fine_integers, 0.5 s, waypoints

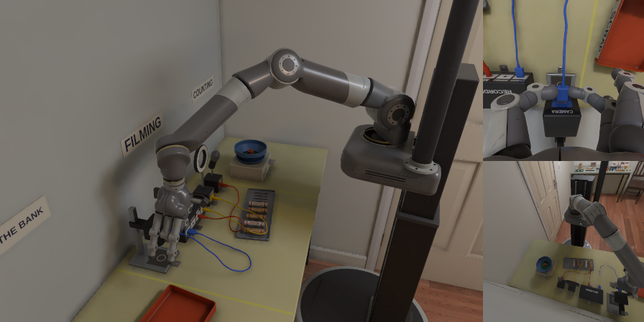R 552 525 132, 4 4 -100, -16 99 4, 14, tips 0 -21 156, 30 95 176, 0 17 159, -30 95 177. Base. Camera 6 1149 834, 40 -78 -49, -89 -45 -1
55208,52538,13232,-2540,30834,622,1423,0,-2087,15632,3034,9524,17598,0,1667,15906,-3034,9501,17663,0,0,0

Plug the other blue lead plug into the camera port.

55396,52603,13208,-2544,30816,625,0,0,-391,14702,3034,9515,17605,0,-1078,14167,-3034,9492,17670,-14,0,4
